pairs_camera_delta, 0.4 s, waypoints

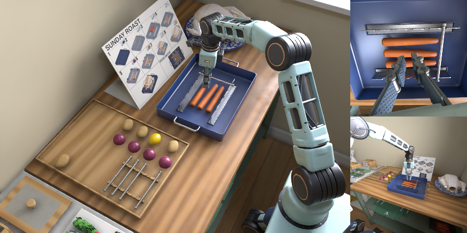R 126 -139 1457, 0 63 78, 25 -75 61, 16. Base. Camera 1148, 0 -63 -78

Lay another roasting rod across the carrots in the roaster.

position x=-83 y=+94 z=-77 rotation rx=-0.4 ry=-13.9 rz=-17.6 | base forward=+0 left=+0 turn_left=+0.0
